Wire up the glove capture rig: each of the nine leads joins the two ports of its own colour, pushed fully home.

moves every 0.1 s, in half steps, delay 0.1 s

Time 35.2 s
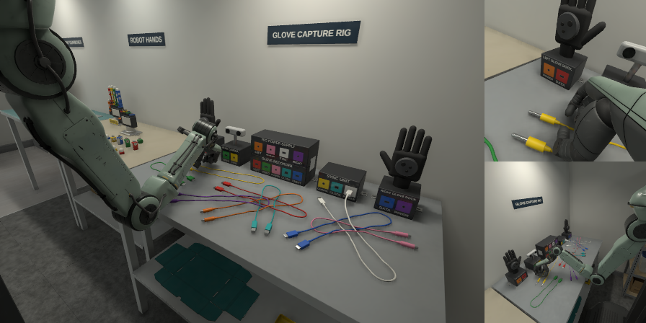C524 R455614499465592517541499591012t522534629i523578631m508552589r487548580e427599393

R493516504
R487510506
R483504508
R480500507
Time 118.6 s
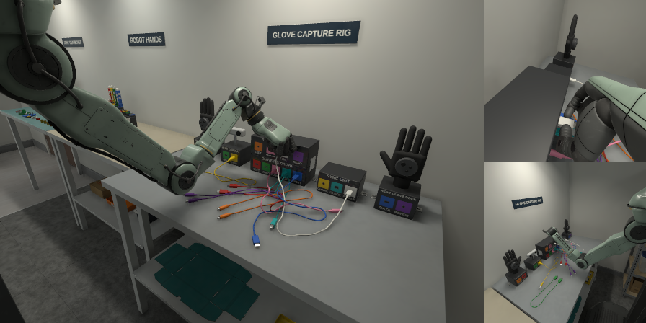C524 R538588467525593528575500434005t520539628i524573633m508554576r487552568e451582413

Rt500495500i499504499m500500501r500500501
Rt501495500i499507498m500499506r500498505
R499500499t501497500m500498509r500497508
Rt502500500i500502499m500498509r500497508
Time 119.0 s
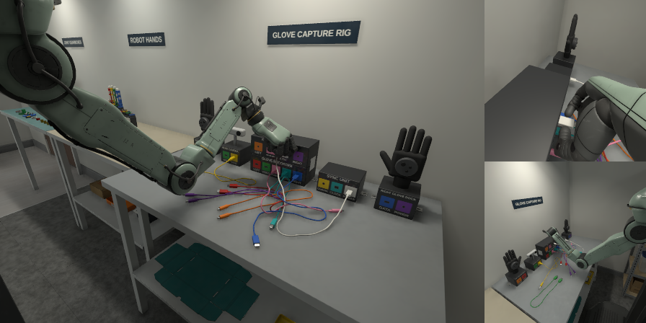C524 R538588467524593528575500434012t521535628i523578631m508553579r487550570e451582413

Ri500499500m500500507r500499506
R499496499m500501505r500500504
R497490497r500500503
R496482496i500499500
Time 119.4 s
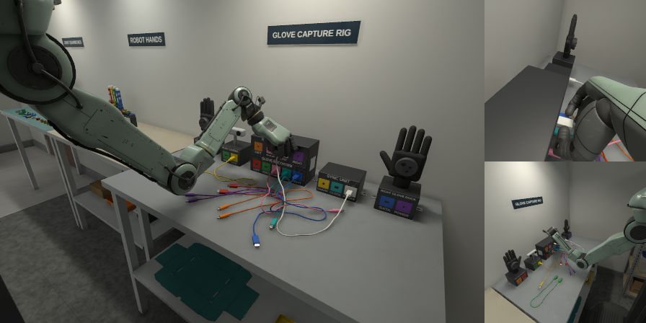C524 R537587466524593528575500434011t522535628i523578631m508552588r487548578e451583413

R495478491
R495482491
R495486494m500500501
R497490497
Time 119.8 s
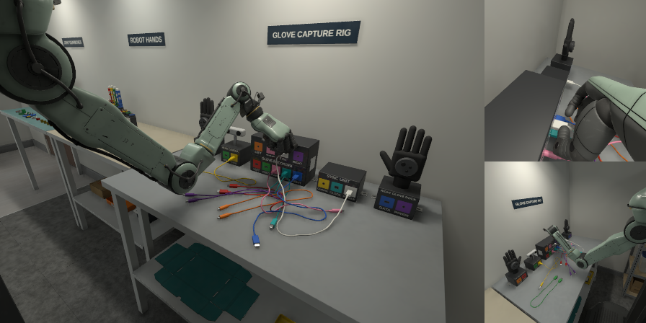C524 R536583465525593528575500434011t522535628i523577631m508553589r487548580e452582413

hold
hold
hold
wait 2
Re499494499
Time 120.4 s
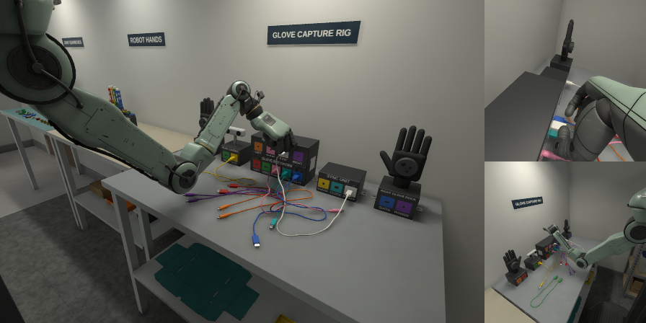C524 R536582465525593528575500434011t522535628i523577631m508552590r487548580e452582413

hold
R500502500e495490494
Re493486493
Re493484493
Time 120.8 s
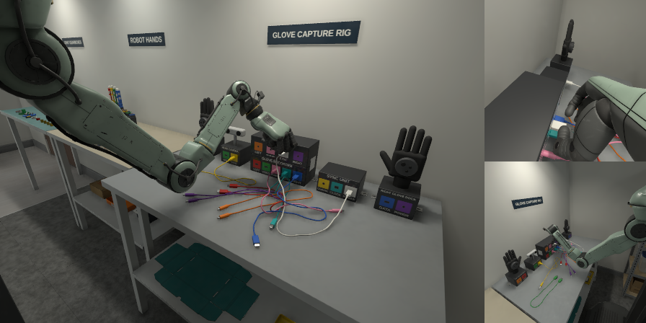C524 R536582465524593528575500434011t522535628i523577631m508552590r487548580e451580413

Re493484493
Re492482491
Re491478490
Re491476490
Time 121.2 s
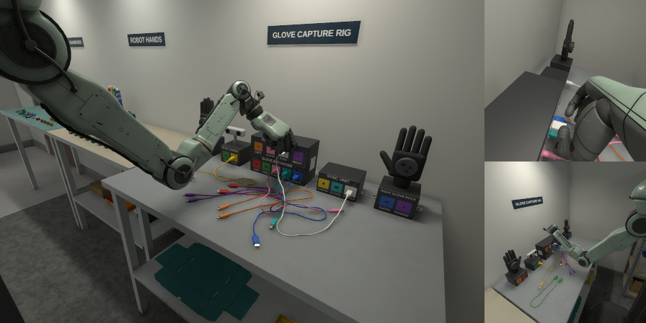C524 R536582465524593528575500434011t522535628i523577631m508552590r487548580e450577411

Re491474490
Re489474488
Re489472488
Re491470490
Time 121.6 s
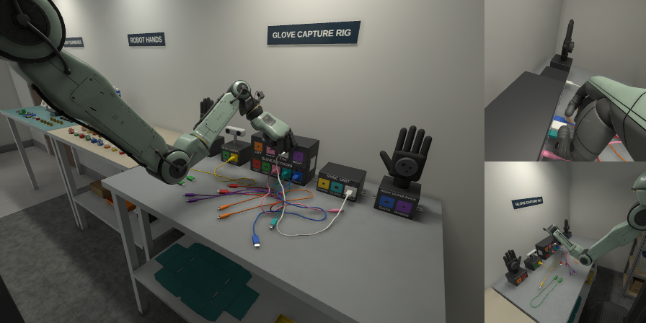C524 R536583465524593528575500434011t522535628i523577631m508552590r487548580e448571408

Re491470490
Re491470490
Re491468490
Re492466491
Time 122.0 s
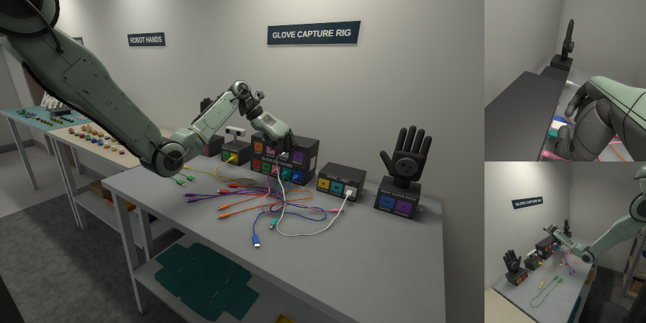C524 R536583465524593528575500433011t522535628i523577631m508552590r487548580e445564406

Re492466491
Re492466491
Re493466493
Re493466493
